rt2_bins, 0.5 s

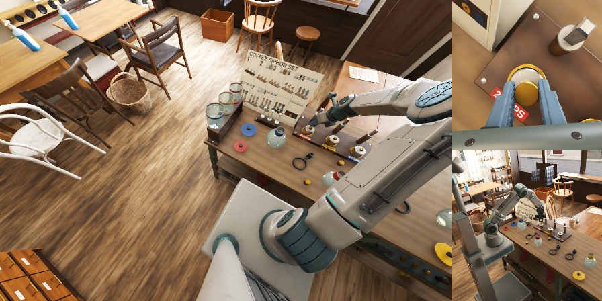R 656 28 860, 25 24 -94, 71 -71 1, 25. Base. Camera -23 183 1520, 39 23 -89, 52 -86 0

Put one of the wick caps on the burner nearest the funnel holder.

0 127 129 116 128 129 129 220 128 128 128
